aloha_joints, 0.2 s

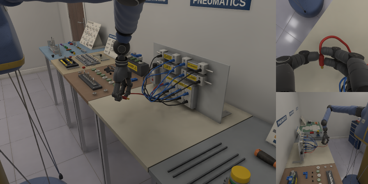R joints 94 62 -120 126 -65 -11 118, 533 -350 132, -3 6 -100, 85 52 1, 6, tips 0 -18 159, 15 6 160, -15 15 160. Torso joints 874. Base. Camera 41 -1212 639, 51 74 -43, 82 -58 -3
[1.643, 1.079, -2.096, 2.192, -1.133, -0.184, 2.066, 0.04, 0.000, -0.018, 0.159, 0.015, 0.006, 0.160, -0.015, 0.015, 0.160, 0.874, 0.000, 0.000, 0.000]

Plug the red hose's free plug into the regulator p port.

[1.642, 0.970, -2.087, 2.190, -1.143, -0.189, 2.019, 0.00, 0.000, -0.009, 0.154, 0.015, -0.001, 0.156, -0.015, 0.007, 0.157, 0.877, 0.000, 0.000, 0.000]
